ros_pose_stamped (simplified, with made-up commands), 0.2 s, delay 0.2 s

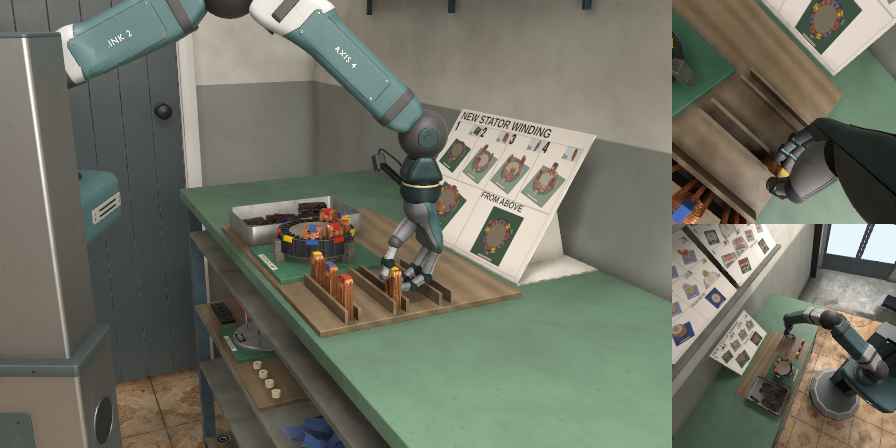R 139 -536 63, -26 55 -80, 34 -72 -61, 20, tips 15 29 124, 24 63 126, 6 65 125. Base. Camera -870 -470 462, 96 3 -29, 3 -100 -1
pose: {position: {x: 0.1389, y: -0.5358, z: 0.0632}, orientation: {x: -0.925, y: -0.206, z: 0.069, w: 0.312}}
gripper: {position: 0.0201}
thumb: {thumb_x: 0.0151, thumb_y: 0.0288, thumb_z: 0.1243}
index: {index_x: 0.0236, index_y: 0.0632, index_z: 0.1257}
middle: {middle_x: 0.0064, middle_y: 0.0647, middle_z: 0.1254}
base: {forward: 0.0000, left: 0.0000, turn_left: 0.000}

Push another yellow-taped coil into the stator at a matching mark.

pose: {position: {x: 0.1381, y: -0.5359, z: 0.0611}, orientation: {x: -0.925, y: -0.206, z: 0.069, w: 0.311}}
gripper: {position: 0.0026}
thumb: {thumb_x: 0.0152, thumb_y: 0.0343, thumb_z: 0.1226}
index: {index_x: 0.0229, index_y: 0.0590, index_z: 0.1242}
middle: {middle_x: 0.0065, middle_y: 0.0608, middle_z: 0.1240}
